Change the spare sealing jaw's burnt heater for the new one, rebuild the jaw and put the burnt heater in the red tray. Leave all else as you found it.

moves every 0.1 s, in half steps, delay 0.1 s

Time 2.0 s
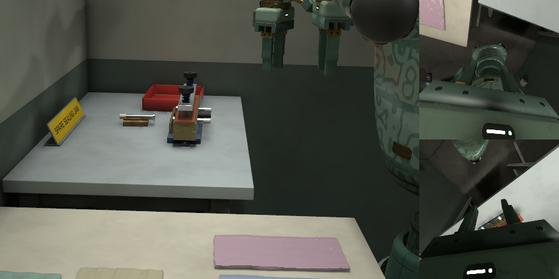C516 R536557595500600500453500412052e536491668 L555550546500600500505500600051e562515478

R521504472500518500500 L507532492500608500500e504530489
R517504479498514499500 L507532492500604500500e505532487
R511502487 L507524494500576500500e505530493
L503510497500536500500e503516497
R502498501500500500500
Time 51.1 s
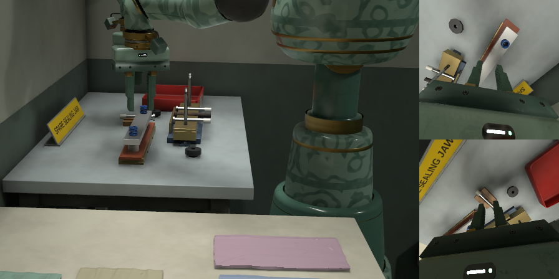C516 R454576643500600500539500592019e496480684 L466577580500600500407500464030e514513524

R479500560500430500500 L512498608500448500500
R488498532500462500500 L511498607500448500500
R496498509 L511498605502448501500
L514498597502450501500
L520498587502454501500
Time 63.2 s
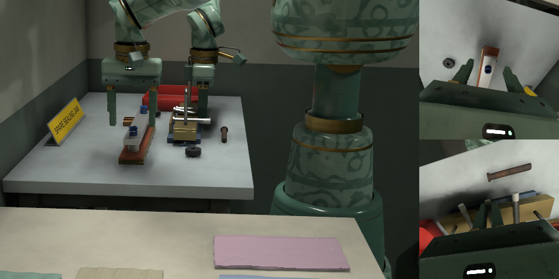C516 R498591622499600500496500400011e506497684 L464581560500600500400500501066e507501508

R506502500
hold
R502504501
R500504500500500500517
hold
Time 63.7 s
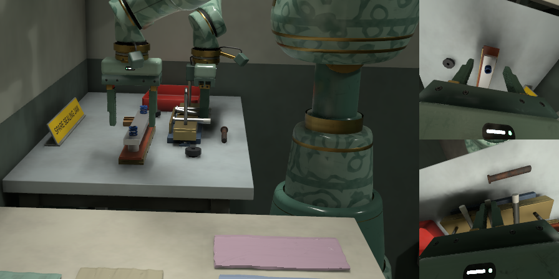C516 R499591622499600500496500400011e506498684 L464581560500600500400500501066e507501508

hold
hold
hold
R502492501
R502482501e490486503
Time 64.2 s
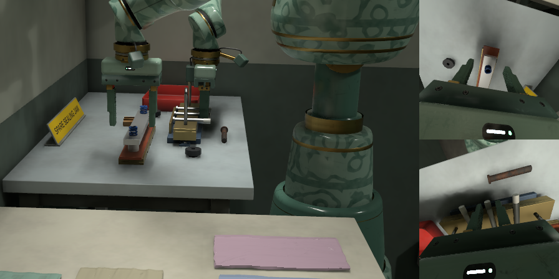C516 R499591622499600500496500400028e506498684 L464581560500600500400500501066e507501508

R500476500
R500474500
R502484501
R500494500
R500498500
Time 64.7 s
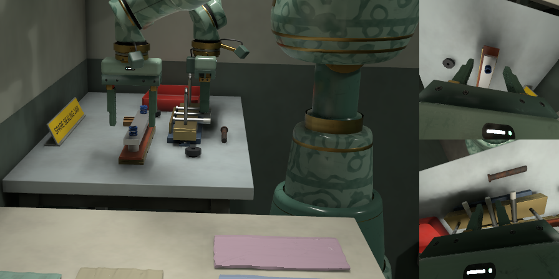C516 R499586622499600500497500400028e505495685 L464581560500600500400500501066e507501508

hold
R500496500500498500538
R498484499500488500500
R492472499500478500500
R482472495500466500500
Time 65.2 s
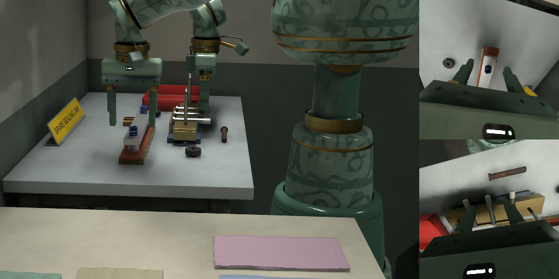C516 R498584622499600500502500400067e504494685 L464581560500600500400500501066e507501508

R468480494500452500500
R452490490503434499500
R436496488503418499500
R426498487500406500500
R420498485500400500500
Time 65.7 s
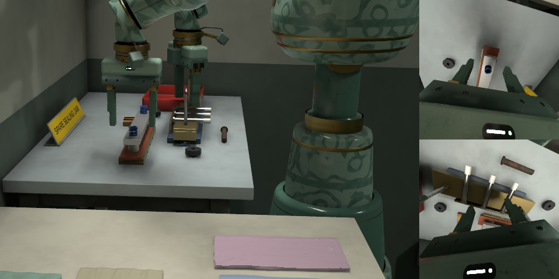C516 R486580620500600500556500417066e499488682 L464581560500600500400500501066e507501508

R420498485502400501500
R424498486502402501500
R434498488500414500500
R450498491500434500500
R472498496500462500500
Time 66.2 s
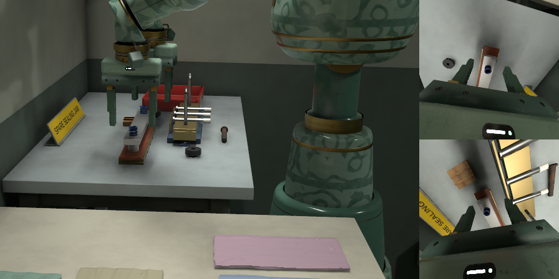C516 R467580616500600500599500487066e495486672 L464581560500600500400500501066e507501508

hold
hold
hold
hold
hold
R501522498 L500524500
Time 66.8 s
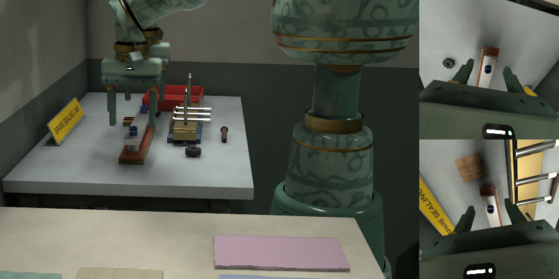C516 R465580616500600500600500498066e495487670 L464581560500600500400500501066e507501508

R500546496 L497548501
R500564496 L499564502
R499568497 L500568500
R500560500501500503500 L501558498
R500542500 L500538500
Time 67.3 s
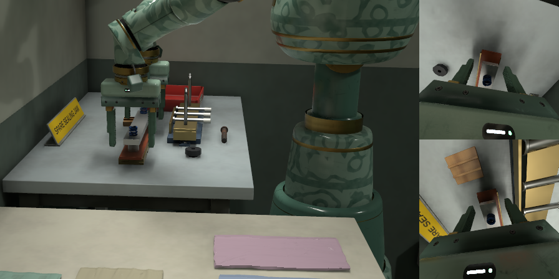C516 R464592615501600500600499498066e499495663 L463593560501600500400501501066e509505514

R500522500 L500518500
hold
L502500501
R500498500500500500460 L502500501500498500460
R500498500500500500460 L502500501500498500460
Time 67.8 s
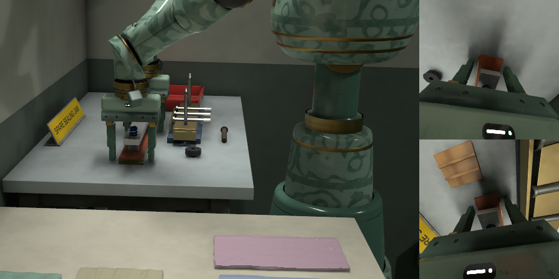C516 R464598615499600500600501498066e501499659 L463599560500600500400500501066e510507518

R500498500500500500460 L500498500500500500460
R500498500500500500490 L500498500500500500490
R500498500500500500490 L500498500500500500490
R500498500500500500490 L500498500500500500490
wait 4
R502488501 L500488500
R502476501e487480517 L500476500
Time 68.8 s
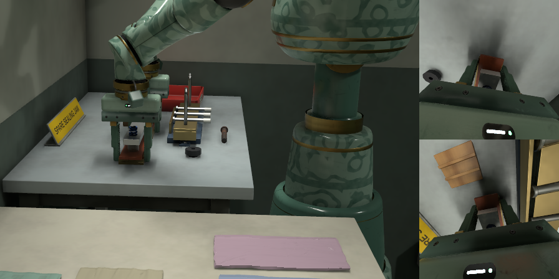C516 R464598615500600501600500498050e501499659 L464599560500600500400500500050e510507518

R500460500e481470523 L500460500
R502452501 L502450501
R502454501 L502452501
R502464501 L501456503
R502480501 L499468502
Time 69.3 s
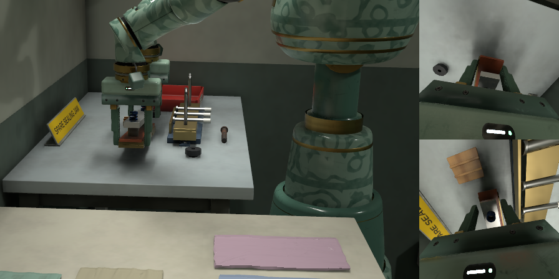C516 R464589615499600500600501498050e497492665 L464590560500600499400500500050e509505513

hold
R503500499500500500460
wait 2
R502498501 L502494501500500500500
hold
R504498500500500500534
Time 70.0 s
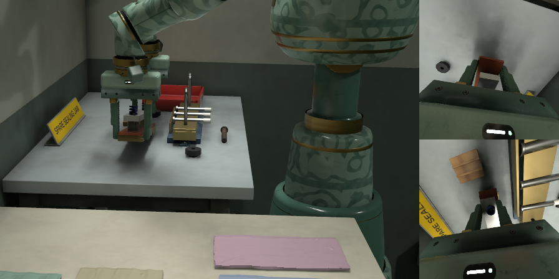C516 R464587615500600501600500498032e497491666 L463587560500600499400500501050e508504511

hold
hold
hold
hold
R500494500 L501506498
R502486501 L501518496
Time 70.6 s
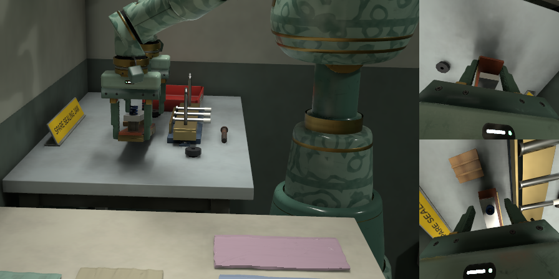C516 R465587615500600501600500498066e497491666 L463587560500600499400500500050e508504511

R502480501 L501524496
R502478501 L501524498498500499500
R502480501498498499500 L503524499
R502482501 L503524499
R499486502 L502520501
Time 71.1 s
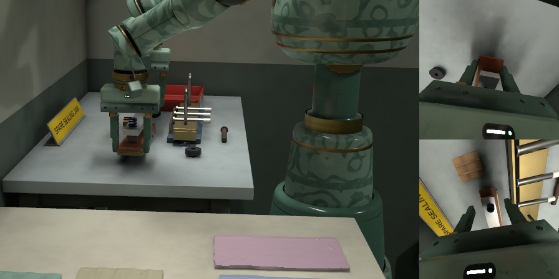C516 R465583615500600500600500499066e496488669 L463595559500600501400500501050e510506514

R497490503 L502518501498500499516
R499494502
L502500501
hold
L501498498
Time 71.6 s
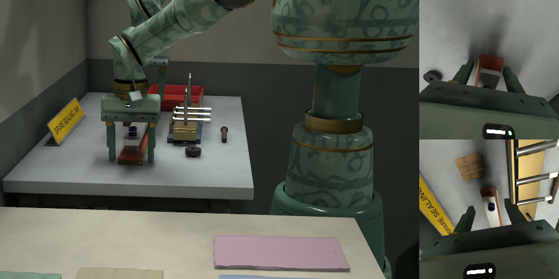C516 R464580616500600500600500499066e495487670 L463598559500600501400500501066e510508517

L503478499
L503456499
L500436500
L500428500
L501438503
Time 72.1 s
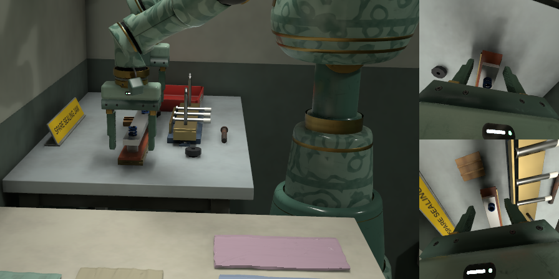C516 R464580616500600500600500499066e495487670 L463590559500600500400500501066e509505512

L503456503
L503476503
L501492503500502500500
L500498500
hold
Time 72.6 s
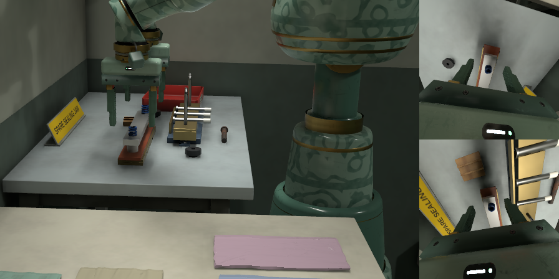C516 R464580616500600500600500499066e495487670 L464581560500600500400500501066e508501508

R500498500500494500480 L500498500500492500466
R500498494500468500500 L500500504500458500500
R500500489500440500500 L501500509500422500500
R501500485501426498500 L500500511500404500500
R501498485501422498500 L501500509499402497500
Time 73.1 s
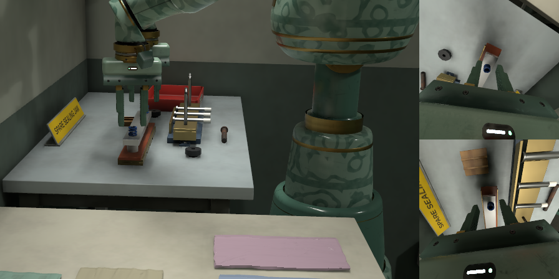C516 R464580614500600500598500522046e495487669 L464581560500600500404500472032e508502508

R499498485500422500500 L499500508499400497500
R499502487500422500500 L499500508500400500500
R500504489500422500500e499500485 L499502508500400500500e502504507
R502508490500426500500 L502506507500404500500
R500514496500450500500 L500510504500422500500
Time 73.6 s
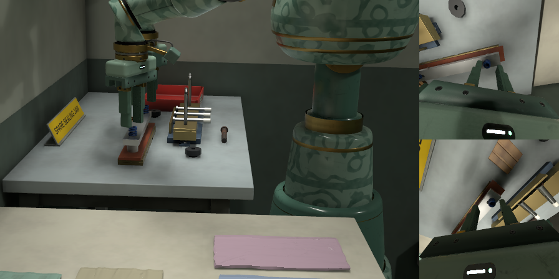C516 R464581611500600500559500581046e495489665 L463581563500600500464500407032e509504511

R501520498500476500500 L502516501500444500500
R503520499 L500518500500470500500
R500516500499498502466 L502520501500490500480
R499508502 L500512500
L500504500
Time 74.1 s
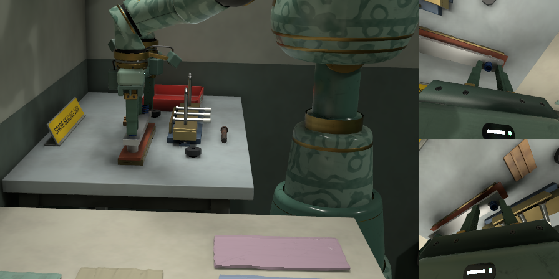C516 R464585610500600500538500593044e497491662 L463585563501600500507500400017e510507514

hold
L501502498500500500500
hold
hold
R500500500500500500514 L501502498500500500513
hold
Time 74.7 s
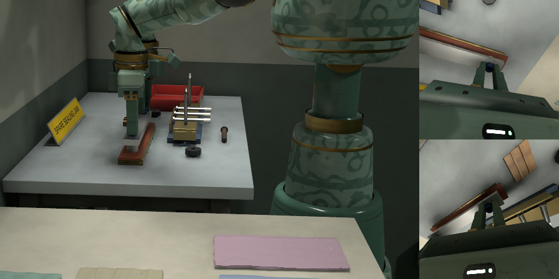C516 R464586610500600500538500593021e497492662 L463585563500600500507500400017e510507514

L500502500
hold
R503492499 L500490500
R502478501 L501474498
R499472502500512500536 L500470496500522500536
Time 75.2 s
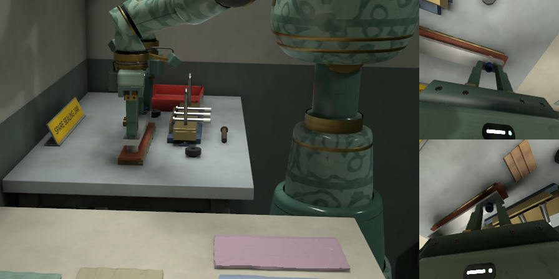C516 R464585610500600500538500593030e497491663 L463585563500600500507500400030e510507514

R500478504500534500500 L500480494500562500500
R502486507500558500500 L503490493500594500500
R500492511500576500500 L502494490500608500500
R500496511500586500500e495490507 L502496490500614500500
R502498511500590500500 L500498489500616500500
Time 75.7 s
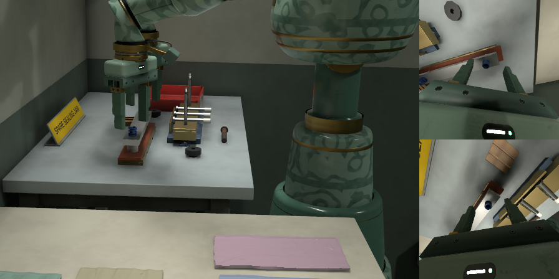C516 R464580612500600500575500566066e495489666 L463581561501600500441500419066e509504510

R501498513500590500500 L500500489500616500500
R501498513500590500500 L500500489500616500500
R501500509500570500500 L501500492502592501500
R501500503500534500500 L501500496502546501500
hold
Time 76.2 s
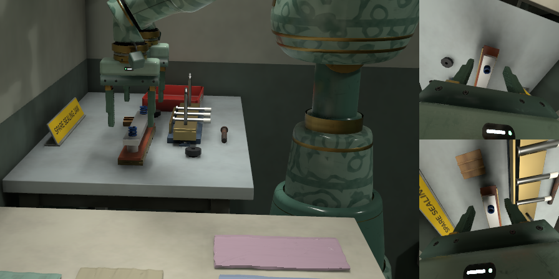C516 R464580615500600500600500499066e495487669 L463581559501600500400501500066e508502508

R500498500500500500500
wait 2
R503524499 L502522501
R503548499500502500500 L502548501
R503564499 L501564503499500502500
R500566500 L499566502
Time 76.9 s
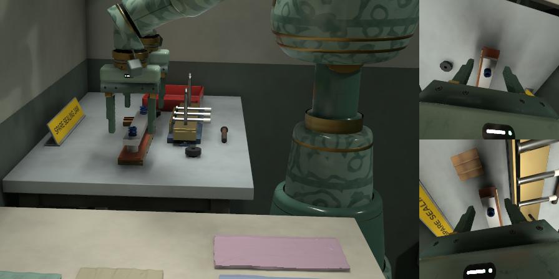C516 R464585614501600500600500497066e497491666 L463586559501600500400501501066e509503510

R502558501 L502556501
R500540500 L500538500
R500520500 L500520500
hold
hold
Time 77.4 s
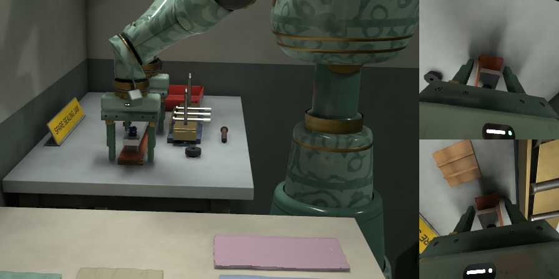C516 R465598615501600500600499497066e501499659 L463598559500600500400500501066e510508517

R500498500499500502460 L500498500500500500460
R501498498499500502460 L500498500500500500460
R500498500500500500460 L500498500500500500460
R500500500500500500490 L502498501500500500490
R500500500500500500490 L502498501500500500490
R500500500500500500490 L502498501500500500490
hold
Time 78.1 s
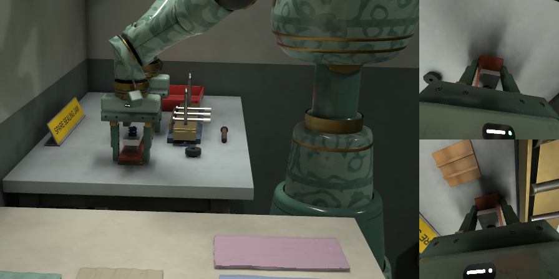C516 R465598615500600500600500497050e501499659 L463598559500600500400500501050e511508517

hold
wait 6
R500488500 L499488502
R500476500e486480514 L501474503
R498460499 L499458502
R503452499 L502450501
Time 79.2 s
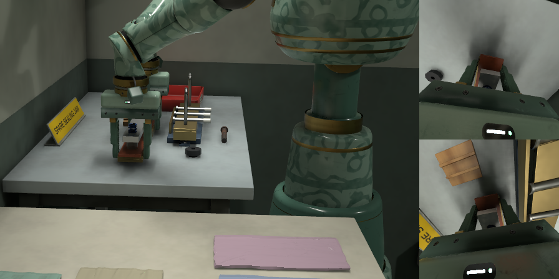C516 R464596615500600500600500497050e500497661 L463596559500600499400500501050e510508516

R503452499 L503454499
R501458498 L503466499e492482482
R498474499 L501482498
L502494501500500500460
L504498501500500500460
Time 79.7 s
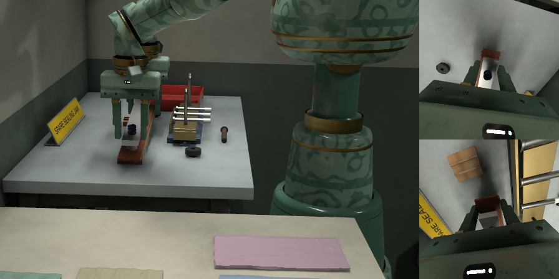C516 R464588614500600500600500497050e497492665 L463587559500600500400500501039e509503510

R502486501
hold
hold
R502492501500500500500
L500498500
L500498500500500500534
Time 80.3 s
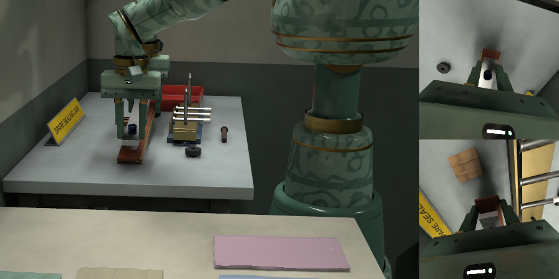C516 R465587615500600501600500497050e497491665 L463587559500600500400500501031e509504510

hold
L500498500
hold
R502496501
R501506503 L502492501
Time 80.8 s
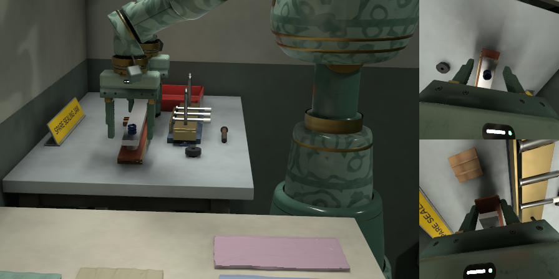C516 R465587615500600501600500497050e497491665 L463587559500600500400500501065e509503510

R501518503 L502486501
R500526504 L503482499
R501526503502500501500 L501480498
R502524501 L501482498
R502522501 L503484499
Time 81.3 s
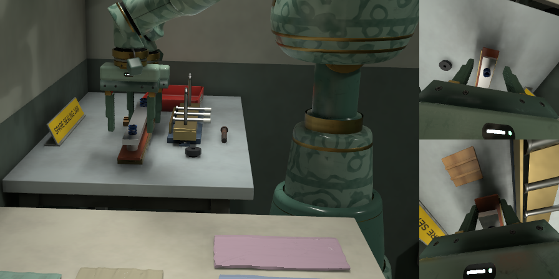C516 R465594616500600499600500497050e499495664 L463583559500600500400500501065e508502509

R501518498 L504488500
R501518498502500501516 L503490497500502500500
R501510498
R502502501502500501500
R501500503 L502498501
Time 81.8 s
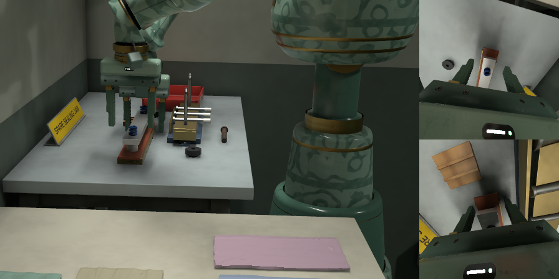C516 R465598615500600500600500497066e501499660 L463581559500600500400500502065e508501507

R501496503
R502476501
R502454501
R500436500500498500500
R500428500e476452536
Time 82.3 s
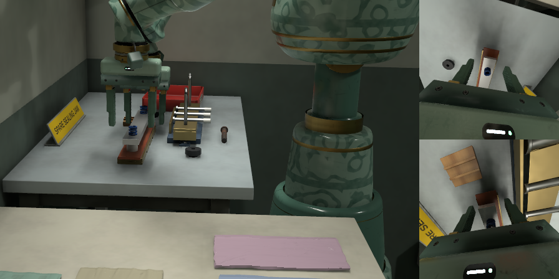C516 R465592616500600500600500497066e499496663 L463580559500600500400500502065e508501507

R501438498
R500458494
R500478494
hold
hold
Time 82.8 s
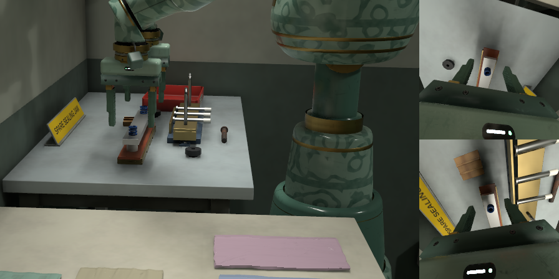C516 R464580615500600500600500498066e495487669 L464581559500600500400500502065e508501507

hold
R501500496500542500466 L500500506498456499466
R502500490500586500500 L499500515498412499500
R501500487499604502500 L500498517500396500500
R500500489499604502500e498498489 L500498517500394500500
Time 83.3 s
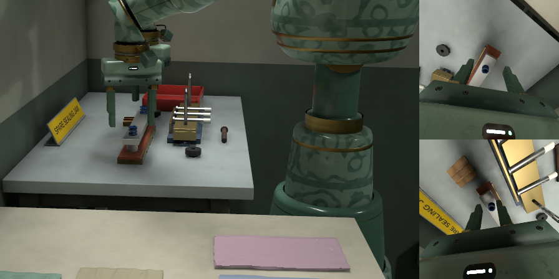C516 R465580613500600500591500459032e495488668 L463581561500600500407500462065e508502509

R499502491500604500500e496496488 L501502515500394500500
R499506491500602500500e499500487 L499504515500396500500
R502512494499584502500 L500510511500410500500
R501516496499560502500 L500516506500430500500
R502520501498532499500 L501522503500460500500
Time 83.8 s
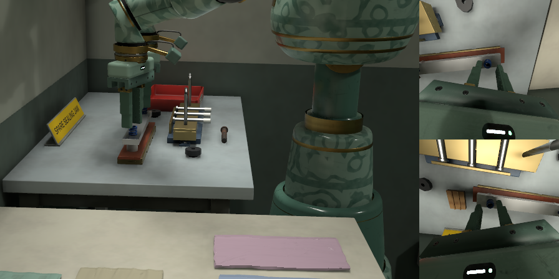C516 R464582611500600500529500404032e495488665 L463582564500600499472500404031e509505513

R500522500500512500480 L500522500500486500480
L502514501
R501504498 L502508501
hold
hold
hold
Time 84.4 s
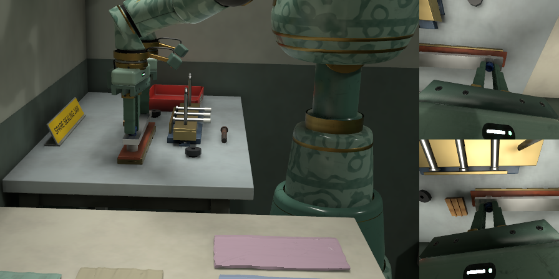C516 R465586611500600500519500402016e496491663 L463585564500600499483499401016e510507515

R499502502500498500514 L502508501500500500514
hold
R499500502500500500500
hold
R502490501 L503488499
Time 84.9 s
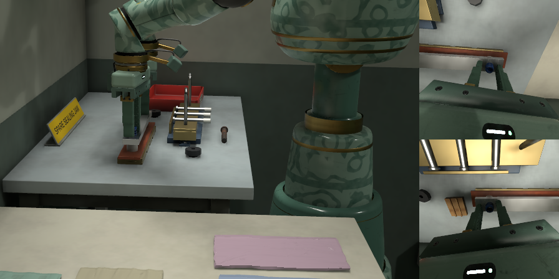C516 R464586611500600500520500402030e496491663 L463586564500600499483499401030e510507515

R500476500 L501474498
R499472502500484500536 L499472497500518500535
R500478504500456500500 L500480496500548500500
R501488509501430498500 L501488492500576500500
R501492509501412498500 L502492490500592500500
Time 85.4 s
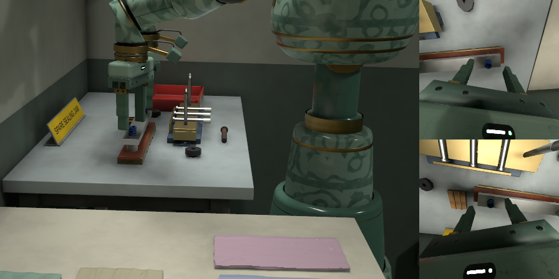C516 R464581612500600500540500408066e495488666 L463581564500600499461499408065e509505513

R501496509500404500500e498494510 L502496490500600500500
R502498511500402500500 L500498489500602500500
R501500513501402498500 L500500489500602500500
R501500513501402498500 L500500489500602500500
R501500509500424500500 L501498492500580500500
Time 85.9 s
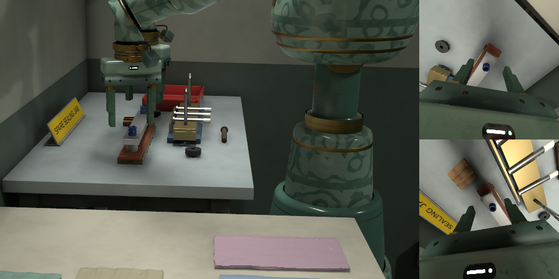C516 R464581615500600500596500473066e495487669 L463581561500600500403500475065e508503510

R500498504500462500500 L501500496500540500500
hold
L500500500
R500500500 L500498500
R501508498 L500508500
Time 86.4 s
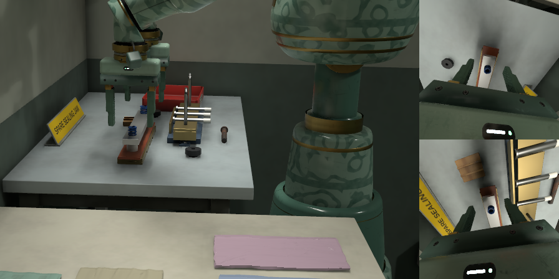C516 R464580616500600500600500498066e495488670 L463581560500600500400500502065e508502509

R501524496500502500500 L500526500500498500500
R501540498500504500500 L501542503
R501552498 L501552503
R500556500 L500552500
R502552501 L500550500
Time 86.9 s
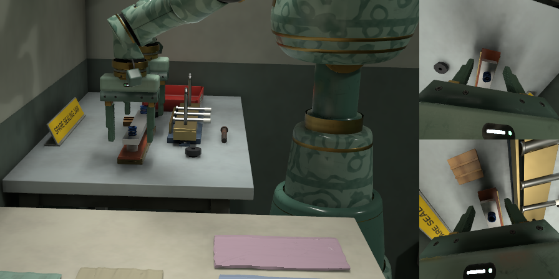C516 R464590616501600500600499496066e498493666 L463590560500600500400500501065e509505513

R500542500 L500540500
R501530498 L502528501
R500516500 L502516501
R500506500
L500500500
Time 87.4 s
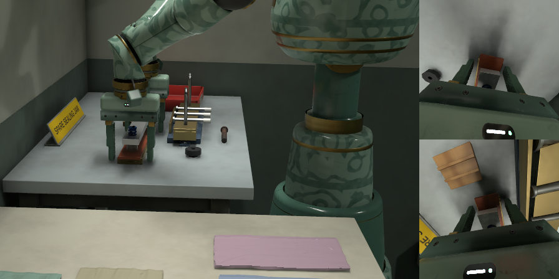C516 R464599616501600500600499496066e501499660 L463599560500600500400500501065e510508518

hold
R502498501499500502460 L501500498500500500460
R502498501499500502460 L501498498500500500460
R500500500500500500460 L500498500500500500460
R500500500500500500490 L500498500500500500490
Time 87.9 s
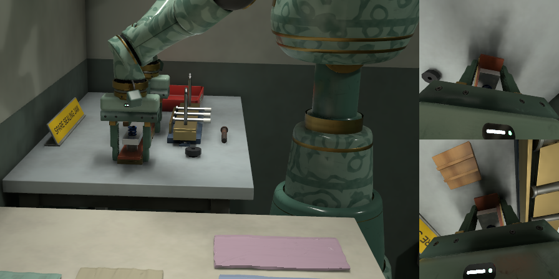C516 R465599615500600500600500496050e501499660 L463599560500600500400500501049e510508518

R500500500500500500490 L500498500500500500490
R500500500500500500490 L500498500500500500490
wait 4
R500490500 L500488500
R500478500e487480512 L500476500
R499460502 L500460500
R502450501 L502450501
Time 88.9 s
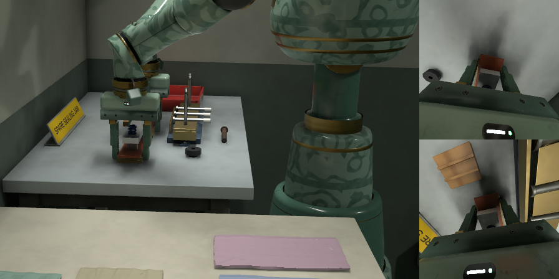C516 R464597615500600499600500496050e500498661 L463597560500600499400500501050e510508517

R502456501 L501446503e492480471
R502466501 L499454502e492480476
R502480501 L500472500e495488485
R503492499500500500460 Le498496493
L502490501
